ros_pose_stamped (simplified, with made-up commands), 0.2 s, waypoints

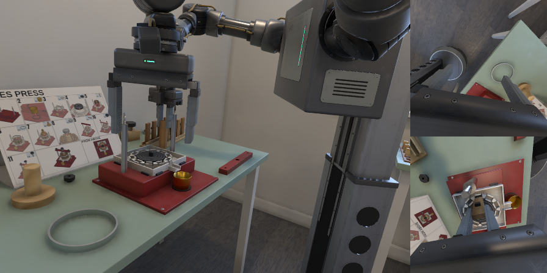R 498 -132 944, 0 0 -100, -88 47 0, 26. L 430 372 1057, 0 0 -100, 99 -11 0, 110. Base. Camera 339 797 1174, 1 -96 -27, -100 -4 9
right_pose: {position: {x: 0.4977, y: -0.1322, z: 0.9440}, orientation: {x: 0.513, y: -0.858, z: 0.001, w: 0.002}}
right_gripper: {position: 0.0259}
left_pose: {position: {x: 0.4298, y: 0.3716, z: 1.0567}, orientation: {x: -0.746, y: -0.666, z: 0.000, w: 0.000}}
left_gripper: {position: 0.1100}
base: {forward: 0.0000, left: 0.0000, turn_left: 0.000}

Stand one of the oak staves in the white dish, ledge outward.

right_pose: {position: {x: 0.4979, y: -0.1329, z: 0.9392}, orientation: {x: 0.506, y: -0.863, z: -0.003, w: 0.000}}
right_gripper: {position: 0.0000}
left_pose: {position: {x: 0.4298, y: 0.3709, z: 1.0564}, orientation: {x: -0.746, y: -0.667, z: 0.000, w: 0.001}}
base: {forward: -0.0001, left: 0.0000, turn_left: 0.000}
